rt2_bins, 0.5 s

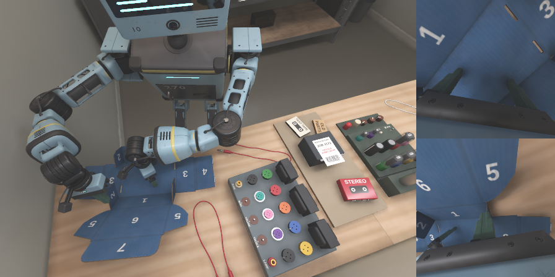R 603 -242 98, 19 19 -96, 23 -96 -14, 0. L 475 -135 16, 6 -8 -99, -79 -61 0, 100. Base. Camera 744 155 795, -50 -6 -86, -6 100 -3

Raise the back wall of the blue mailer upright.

0 87 125 125 115 111 189 254 128 128 128 128 128 128 24 128 128 128
